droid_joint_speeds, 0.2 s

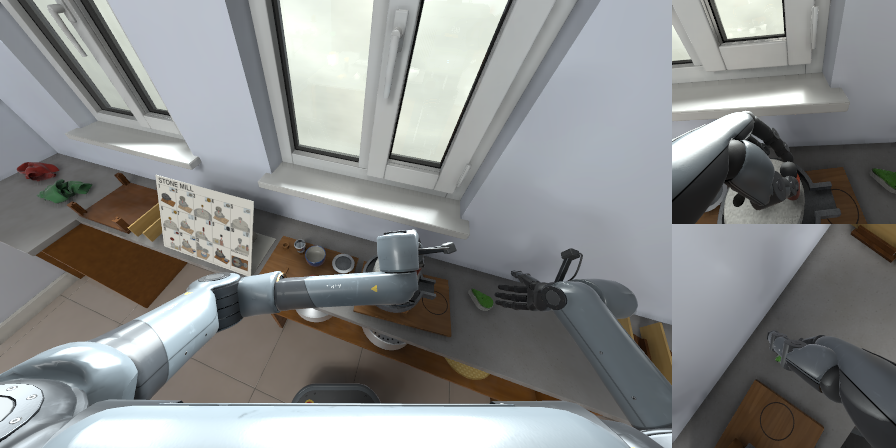R joints -32 46 13 117 54 -64 110, 406 -455 180, 50 64 -58, 1 -68 -73, 9, tips 71 87 86, 30 109 119, 6 116 126, -18 110 120. L joints 43 10 -73 101 11 -72 103, 447 -225 254, -10 -48 -87, -99 2 10, 7, tips 17 -31 123, 25 -63 124, 6 -45 64, -14 -43 56. Torso joints 772. Base. Head 0 50. Camera 127 0 783, 64 0 -77, 0 -100 0

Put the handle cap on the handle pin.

[0.00, 0.00, 0.00, 0.01, -0.01, 0.00, 0.01, 0.90, 0.000, 0.000, 0.000, 0.000, 0.000, 0.000, 0.000, 0.000, 0.000, 0.000, 0.000, 0.000, -0.01, -0.01, -0.02, -0.07, -0.02, 0.04, -0.01, 1.00, 0.000, 0.000, 0.000, 0.000, 0.000, 0.000, 0.000, 0.000, 0.000, 0.000, 0.000, 0.000, 0.000, 0.000, 0.000, 0.00, 0.00, 0.00]
